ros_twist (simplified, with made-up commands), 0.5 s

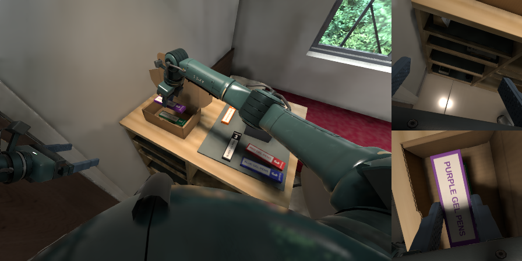R 636 -3 119, 23 25 -94, 73 -68 0, 35. L 409 279 144, 56 -43 -71, -61 -79 0, 110. Base. Head -12 50. Camera 105 -16 540, 63 -13 -77, -21 -98 0

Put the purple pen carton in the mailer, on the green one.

right_twist: {linear: {x: 0.008, y: -0.007, z: -0.068}, angular: {x: -0.01, y: 0.00, z: 0.01}}
right_gripper: {position: 0.032}
left_twist: {linear: {x: 0.000, y: 0.000, z: 0.000}, angular: {x: 0.00, y: 0.00, z: 0.00}}
left_gripper: {position: 0.110}
cmd_vel: {linear: {x: 0.000, y: 0.000}, angular: {z: 0.000}}
head: {pan: 0.00, tilt: 0.00}
